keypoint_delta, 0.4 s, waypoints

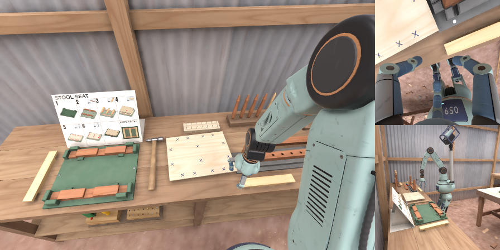R 227 668 308, -1 100 -1, 68 0 -73, 70, tips 0 -43 146, 37 21 147, -37 21 147. Base. Head -5 48. Camera 1563, 0 74 67, 100 0 0

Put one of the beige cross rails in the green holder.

R616503507538502515463500483t500500500i500500500m500501500 B500500500
